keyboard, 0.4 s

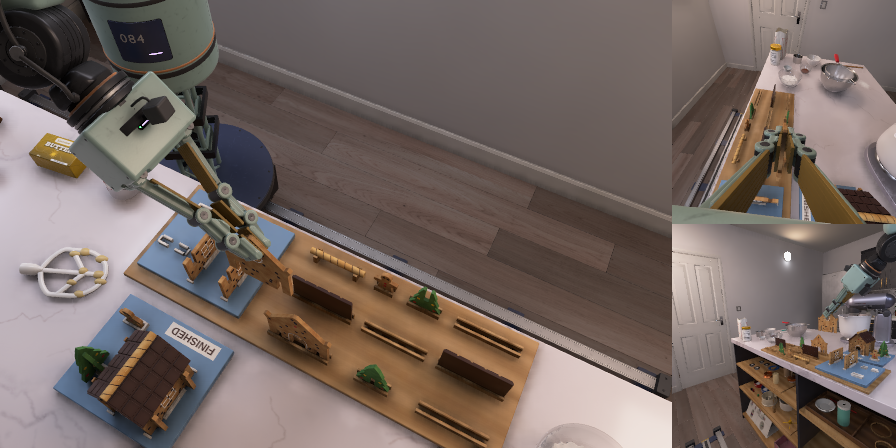R -120 641 392, 64 67 -37, -49 -1 -87, 7. Base. Camera 892, 0 84 55, 100 0 0

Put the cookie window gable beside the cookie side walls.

> a61 f16 w39
